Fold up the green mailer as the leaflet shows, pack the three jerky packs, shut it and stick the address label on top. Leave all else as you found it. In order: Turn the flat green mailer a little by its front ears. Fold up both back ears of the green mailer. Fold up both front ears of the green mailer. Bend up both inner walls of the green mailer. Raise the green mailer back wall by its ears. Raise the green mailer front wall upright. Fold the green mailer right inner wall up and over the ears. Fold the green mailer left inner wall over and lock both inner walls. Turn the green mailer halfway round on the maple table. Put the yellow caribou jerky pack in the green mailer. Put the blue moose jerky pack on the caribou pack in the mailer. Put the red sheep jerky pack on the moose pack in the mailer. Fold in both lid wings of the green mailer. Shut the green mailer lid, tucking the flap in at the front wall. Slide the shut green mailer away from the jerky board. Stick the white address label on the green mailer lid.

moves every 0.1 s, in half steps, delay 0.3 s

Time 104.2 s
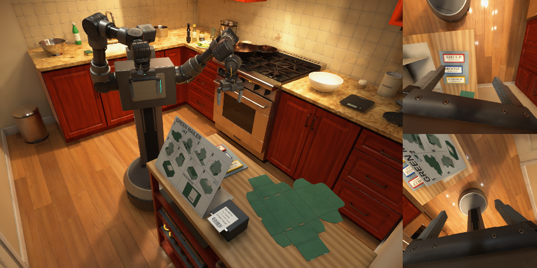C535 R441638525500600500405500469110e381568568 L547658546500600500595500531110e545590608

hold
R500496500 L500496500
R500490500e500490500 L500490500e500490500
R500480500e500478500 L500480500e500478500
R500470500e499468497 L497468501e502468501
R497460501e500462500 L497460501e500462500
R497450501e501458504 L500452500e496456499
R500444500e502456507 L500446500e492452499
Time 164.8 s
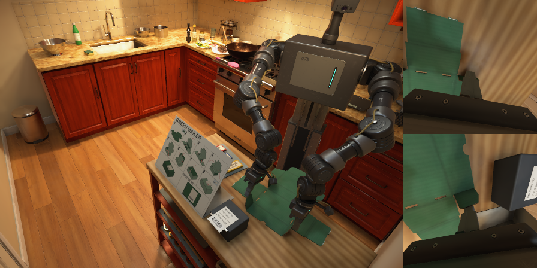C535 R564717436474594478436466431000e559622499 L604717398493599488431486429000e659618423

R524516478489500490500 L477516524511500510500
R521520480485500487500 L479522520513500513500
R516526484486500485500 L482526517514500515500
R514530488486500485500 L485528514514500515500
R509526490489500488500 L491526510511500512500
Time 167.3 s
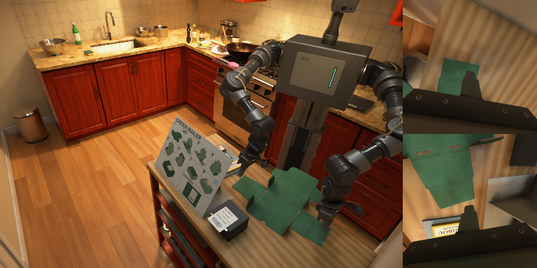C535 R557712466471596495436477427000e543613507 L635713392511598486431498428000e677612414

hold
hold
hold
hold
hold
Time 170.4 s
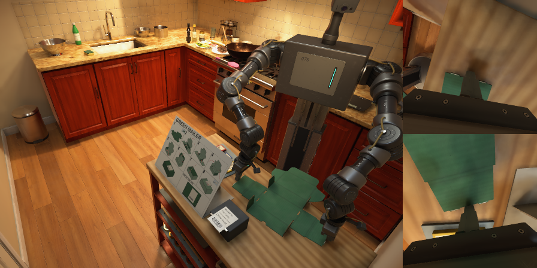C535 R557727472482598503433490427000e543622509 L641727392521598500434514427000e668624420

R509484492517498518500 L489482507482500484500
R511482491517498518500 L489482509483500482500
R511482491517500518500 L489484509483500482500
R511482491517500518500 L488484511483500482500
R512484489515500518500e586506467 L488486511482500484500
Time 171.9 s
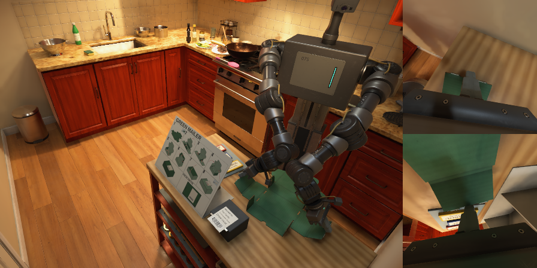C535 R559718470450580534436492424000e584625492 L639718394553579469438511422000e645627436

R483516513472500470500 L516518482528500530500
R483526513472502470500 L514526482528500530500
R489534513472502470500 L513534487528500530500
R492534510472500470500 L509536492526500530500
R496530505475500473500e416518565 L503530497523500526500
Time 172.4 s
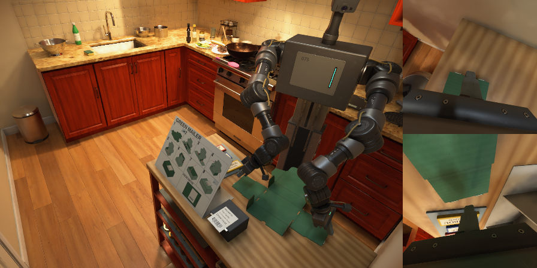C535 R557721472463590521435491425000e558618498 L641721392540590482436513424000e659623424

R500522500480500479500e435520559 L500522500520500521500
R503514497487500487500e466514533 L497512503512500514500
R509506492494500494500 L493506508506500506500
R512502489 L490504511
R509502490 L491504510
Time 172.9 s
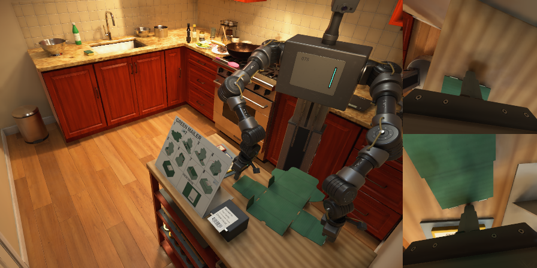C535 R555728474483598502433490427000e541621511 L643728390520598501433514427000e669625420

R504502493
R503502497
L494504506
hold
L494502506
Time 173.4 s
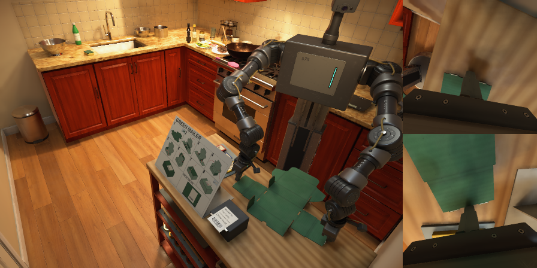C535 R557729472485599500432490427000e541622511 L642729391517598503433514427000e669626420

R503498497 L494498506
R503494497 L494494506
R503488497 L494488504
R505484497 L494484504
R506480496 L494482506
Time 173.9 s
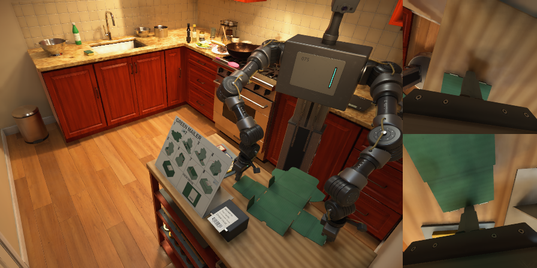C535 R557728472485599500432490427000e540622511 L642728391518598503433514427000e669625420

R506478494 L494480506e504478493
R507474492 L494476506
R507470492 L491470508
R509466492 L491466510
R509464490 L489464509
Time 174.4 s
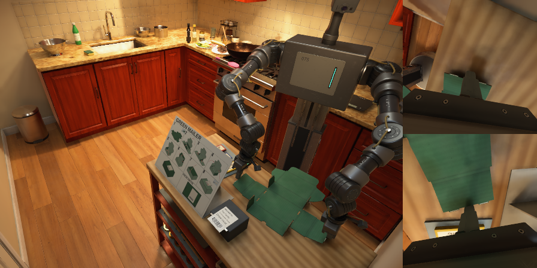C535 R557724472485599500432490427000e539619511 L641724392517598503433514427000e671622418

R513462487 L488460511
R518458485 L485458514
R521454482498500499500 L479456520
R525454476497500497500e509464486 L475454524503500503500e497462495
R528454471496500494500 L472454529504500506500e498460493
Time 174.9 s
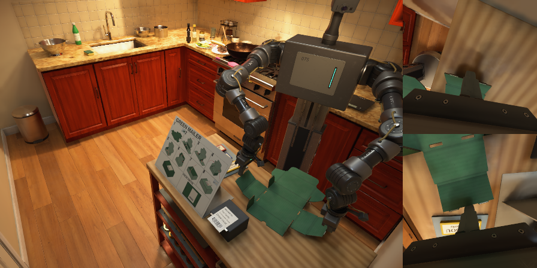C535 R559715470485599500432490427000e539614510 L639715394517598503433514427000e672616416

R533458469494500494500 L469458532506500506500e499462497
R539464464492500491500 L463464536510500509500
R542470461490500491500 L457470541511500510500
R543476457489500488500 L454478544513500513500
R546482456488500486500 L454484544513500513500
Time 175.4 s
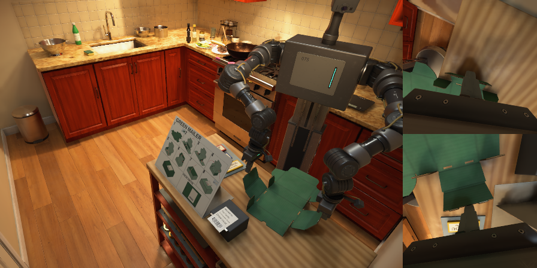C535 R567704463489599496432489427000e541606507 L632704401514599506432514428000e672607415

R543492457486500485500 L457492541515500513500
R540498462485500487500 L460498539515500513500
R527500475 L473500525508500509500
hold
R485496514503500503500 L515496486497500497500
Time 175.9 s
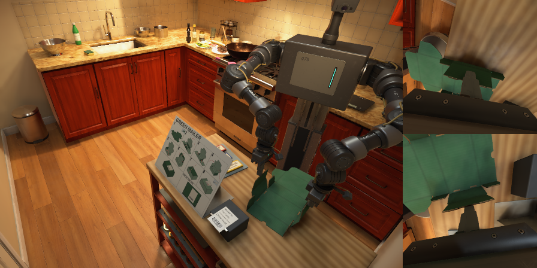C535 R578699452500599485431490429000e543605505 L620699412503598517431514429000e672605415

R460492538508500507500 L539492464492500493500
R447486552511500510500e476474515 L552486450489500490500
R445482553513500513500e479468514 L555482448487500487500e515466494
R455482542513500513500 L545482460488500486500e496462499
R472484529511498512500 L530484472489500488500e491468501
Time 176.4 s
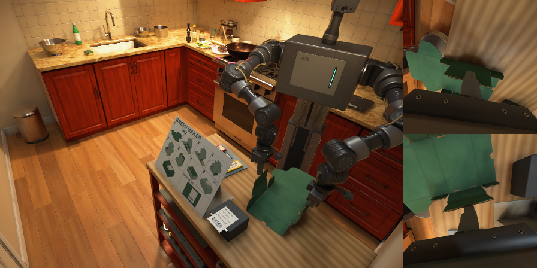C535 R575698454499599487431490428000e542605506 L623698409503599516431514429000e673605414

R495494515508484509500 L511492487493504496500
R514500502504466508500 L497496497496510501500
R528504497502448507500 L489498503496516505500
R538504493500436506500 L485498506496518507500
R541506497503432505500 L483498507495518509500
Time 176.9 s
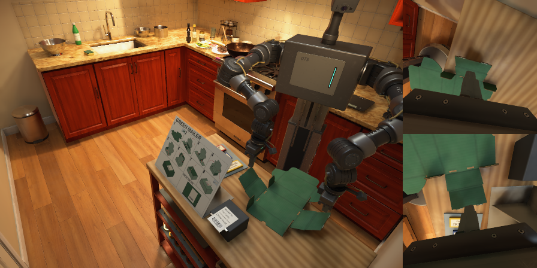C535 R568695462490599495437490423000e540599508 L630695402511599507431513429000e674598413

R543506497503430505500 L483498507495520509500
R546510502504430508500e528490478 L483500507496520507500
R553516507504430508500e536494474 L484500505496520507500
R563522514506432508500e540500473 L483500507495520509500
R568526522506432506500e546506475 L484498505495520509500e510504495
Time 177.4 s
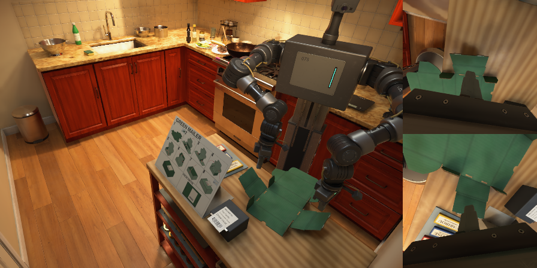C535 R578696461489599490491489401000e545598503 L626695403506600502419506442000e675597413

R572528525506430506500 L484498505495518509500
R570528525506434506500 L484498505496518507500
R560524522506444506500 L485498506496516507500
R547518517504454506500e539518483 L488498505496514505500
R527510509503474503500e517516493 L493500502
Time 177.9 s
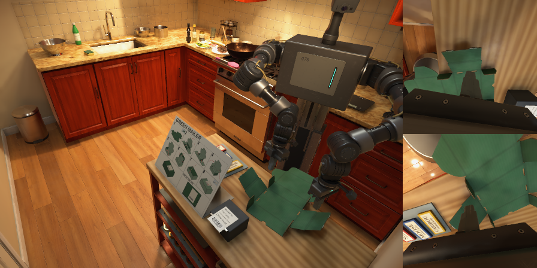C535 R595703466490599488551495414000e557598497 L622694404498600497410497456000e677597413

hold
hold
hold
R500500500500500500500
hold
